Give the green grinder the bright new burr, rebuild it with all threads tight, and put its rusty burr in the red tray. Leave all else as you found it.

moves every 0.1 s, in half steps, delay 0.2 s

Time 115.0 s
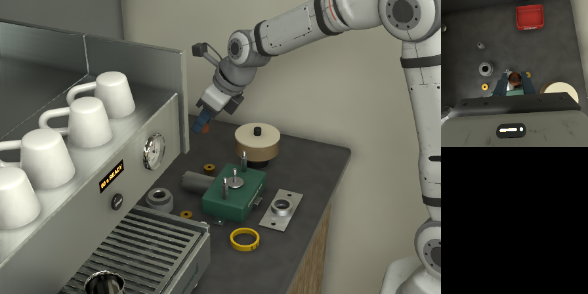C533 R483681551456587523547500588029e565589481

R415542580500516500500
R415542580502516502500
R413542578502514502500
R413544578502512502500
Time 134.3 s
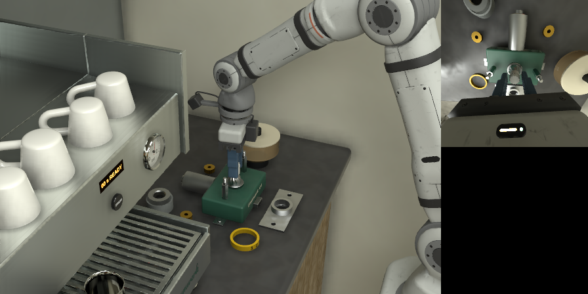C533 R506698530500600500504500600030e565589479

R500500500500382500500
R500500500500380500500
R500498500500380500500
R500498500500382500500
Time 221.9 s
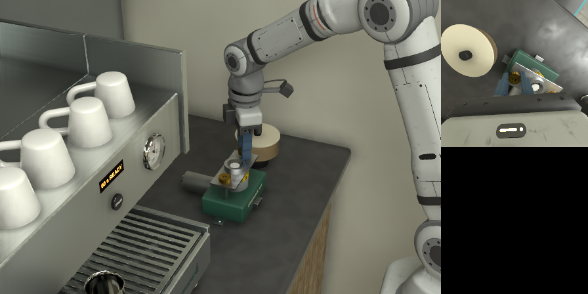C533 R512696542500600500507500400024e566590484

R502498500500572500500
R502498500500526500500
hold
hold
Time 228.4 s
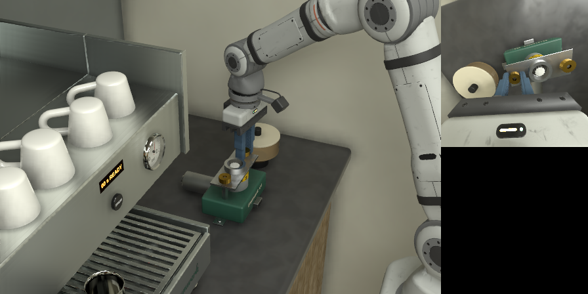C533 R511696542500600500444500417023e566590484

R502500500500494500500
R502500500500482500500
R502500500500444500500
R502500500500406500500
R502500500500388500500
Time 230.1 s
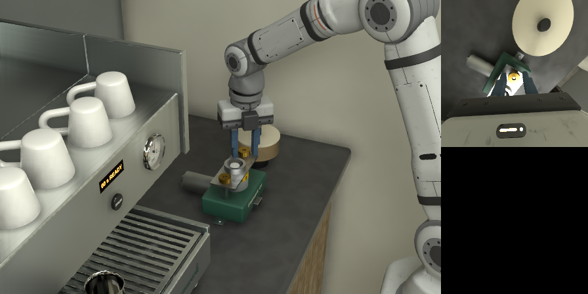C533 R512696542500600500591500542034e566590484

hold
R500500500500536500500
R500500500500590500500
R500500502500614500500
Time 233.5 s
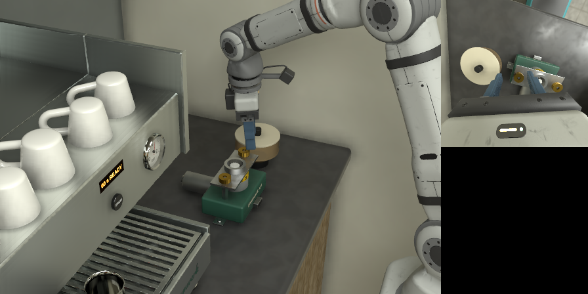C533 R517688545512599502512500401063e567589483

R528500527511400483534
R526502528514400486500
R524504528516400490500
R522504528517400493500
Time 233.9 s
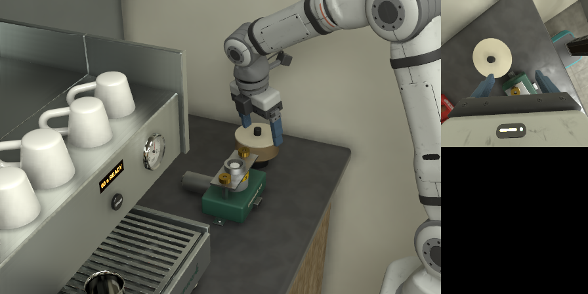C533 R523688551517597517570500428094e569588481

R520504525517400497500
R517502521516412498500
R511502518514432500500
R508504513510446502500
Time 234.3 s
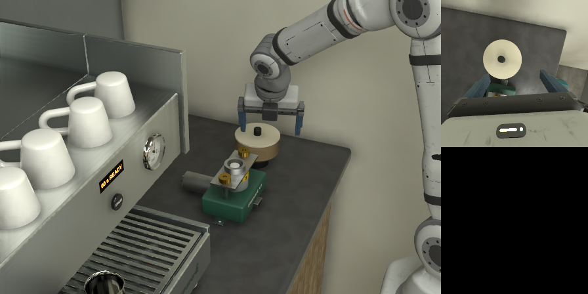C533 R528689557498592538600501504110e579584474

R506504511508450503500
R507502507508454503500
R505502507506460503500
R503504507506464503500
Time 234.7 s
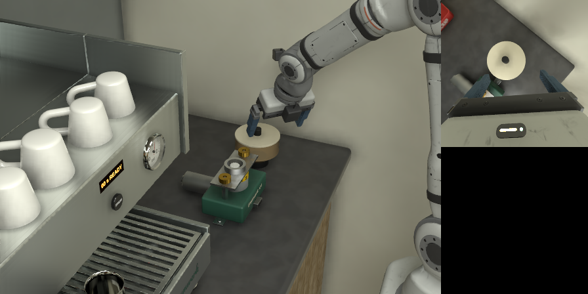C533 R529690560482589541592501539110e582583473

R503504507506464503500
R505502505506466503500
R505502505503466505500
R503504505503464505500
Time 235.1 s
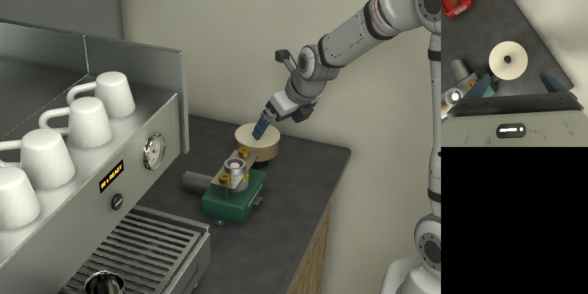C533 R531690561467587538576500566110e585583474

R501506506505460507500
R499506506505456507500
R499506506505456507500
R499506504503466507500
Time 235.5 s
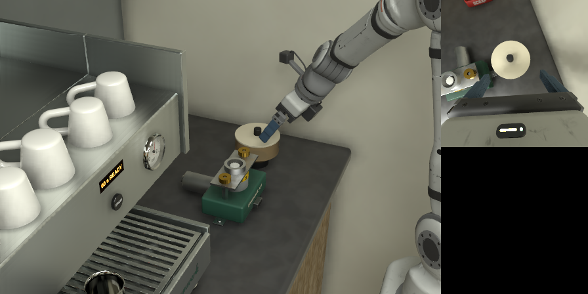C533 R531691562456584531558500581110e585584478

hold
R500500500502496500500
hold
hold
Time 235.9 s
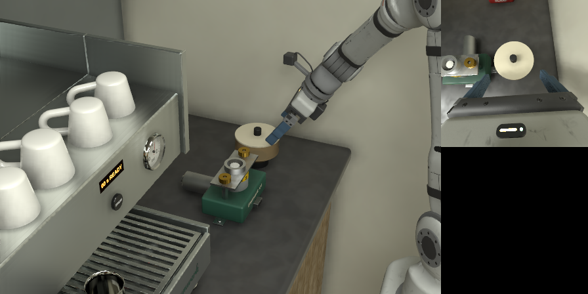C533 R531692563447582521538501593110e586585483

hold
R487522506
R472544512
R461560516
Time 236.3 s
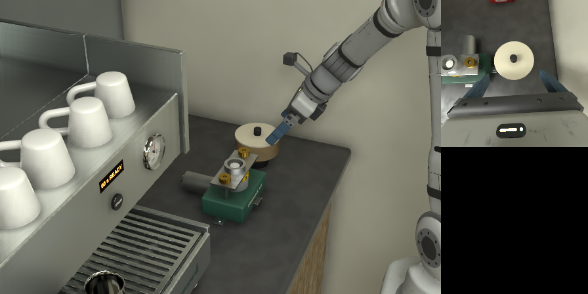C533 R530694563447582522538500593110e585586484

R459560514
R468550511
R476536510500500500495
R487520506
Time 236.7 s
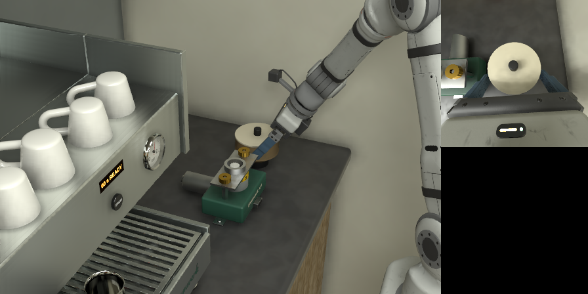C533 R522706567447582522538500593110e578591495

R496508501500500500495
hold
R500500500500500500495
hold
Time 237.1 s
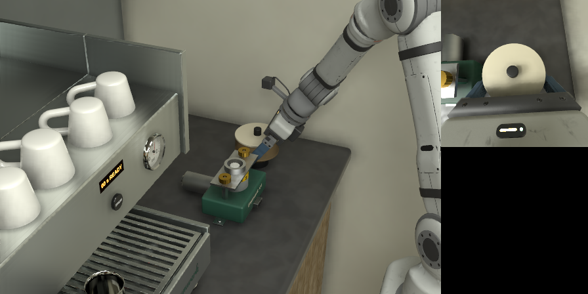C533 R521709567447582521538500593103e577593497

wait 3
R500478500
R498450498
R496418487
R492402476
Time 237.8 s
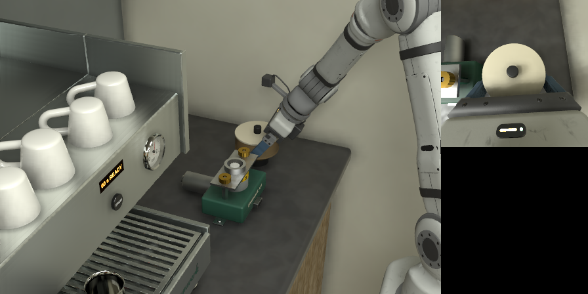C533 R520704567447582522538500593103e578591494

R483402455
R476416432
R467442410
R461468399
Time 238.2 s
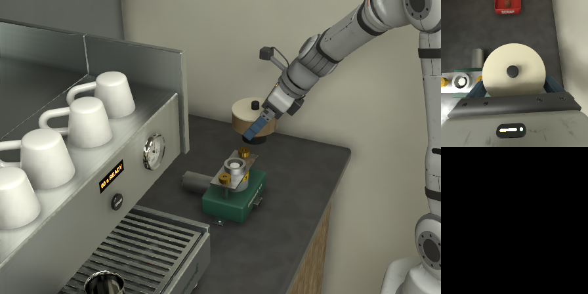C533 R517685558447582522538500593103e583584477

R459488397
R463498401
R471506423
R481512453
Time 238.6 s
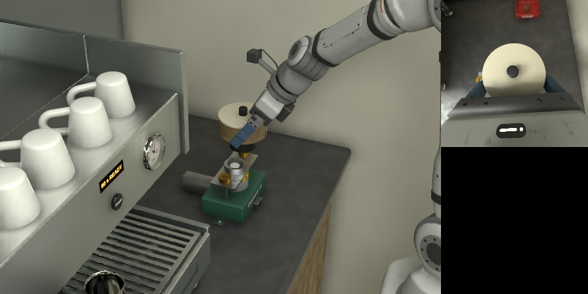C533 R509681536447582522538500593103e588581463

R491510478
hold
hold
hold
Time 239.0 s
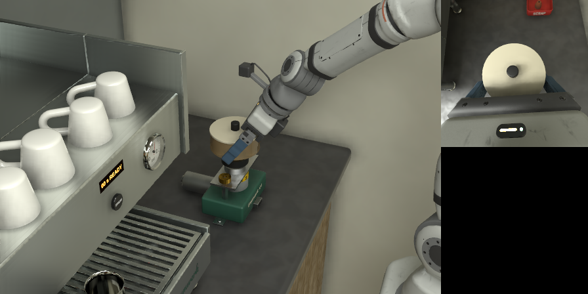C533 R506683530447582522538500593103e588580461

R500502502
R497506504
R498514502
R500520500
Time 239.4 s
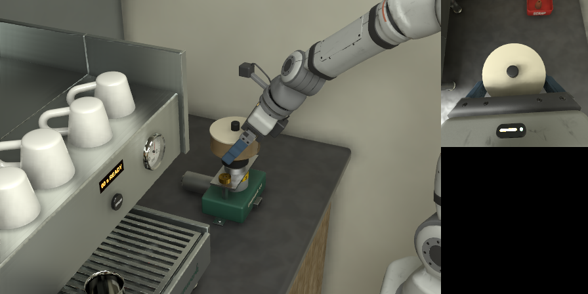C533 R506683530447582521538500593103e588580461

R502522500
R500518500
R500510500
hold
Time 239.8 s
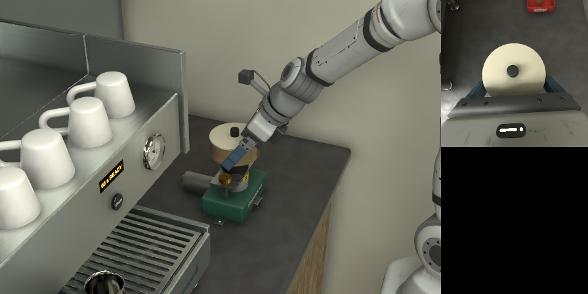C533 R506688530447582521538500593103e585581464

hold
R500502500500500500510
hold
hold
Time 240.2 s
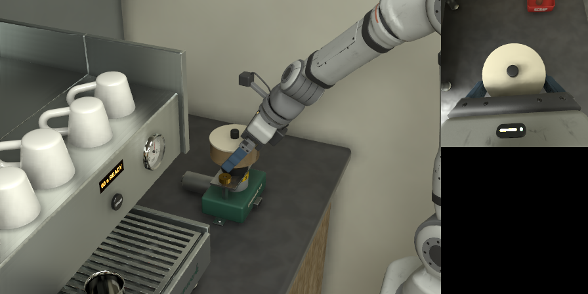C533 R506688530446582522538500593103e585581464

hold
R502498500
R509486497
R517470493
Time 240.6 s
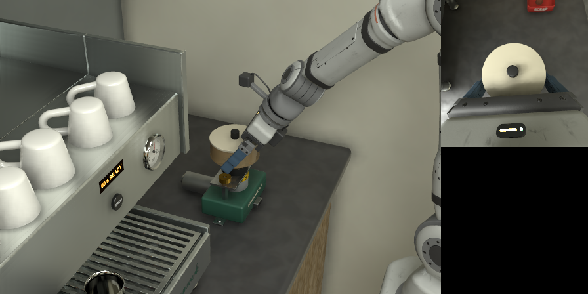C533 R506688530447582522538500593110e585581464

R530452486
R541440484
R547432483
R547428481
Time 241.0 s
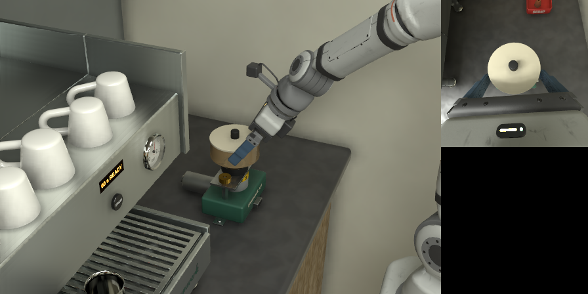C533 R512679528446582522538500593110e593580456

R547428481
R545432483
R537442485
R528454488
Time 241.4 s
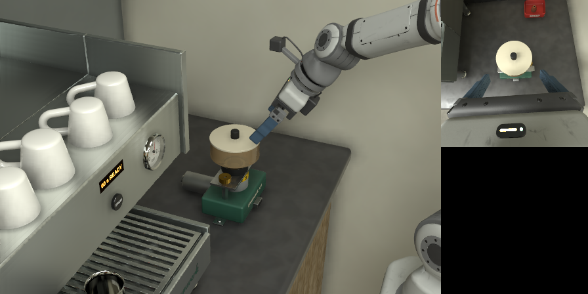C533 R522663524446581522537500593110e604580442

R515476494498500498500
R504492499
hold
hold
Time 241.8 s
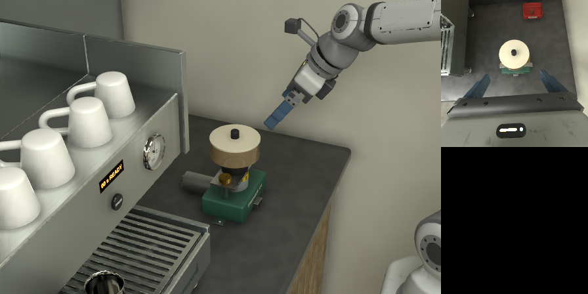C533 R526657522447582521538500593110e607581436

hold
hold
hold
hold
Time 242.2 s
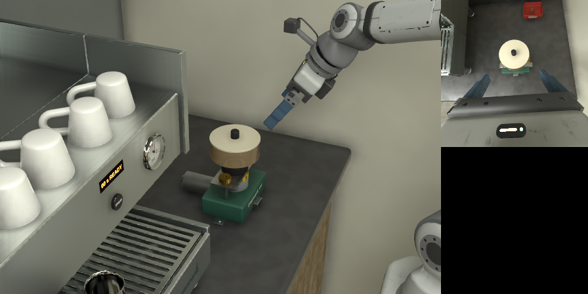C533 R526657522447582521538500593110e607581437

hold
hold
hold
hold
